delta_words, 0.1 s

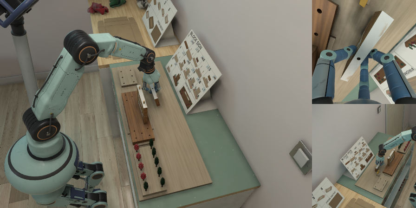R 16 954 963, 21 98 5, 95 -21 25, 10, tips 0 -26 147, 5 4 146, -5 4 146. Base. Camera 1033, 2 74 67, 100 -2 0

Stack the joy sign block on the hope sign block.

R up 39 near 10 tipaway 0 close 10t500517493i485490488m516490488
